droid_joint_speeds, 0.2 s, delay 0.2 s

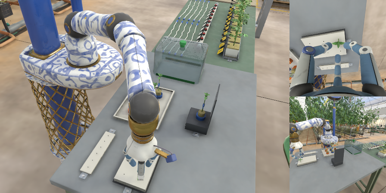R joints 19 68 -47 50 44 76 70, 554 -379 92, -2 0 -100, -57 -82 1, 36, tips 0 -26 147, 23 13 147, -22 13 147. Torso joints 589. Base. Camera 726 -745 719, -32 69 -65, 90 43 3

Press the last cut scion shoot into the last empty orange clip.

[0.00, 0.00, 0.00, -0.01, 0.00, 0.00, 0.00, 0.75, 0.000, 0.000, 0.000, 0.000, 0.000, 0.000, 0.000, 0.000, 0.000, 0.000, 0.000, 0.000, 0.00]
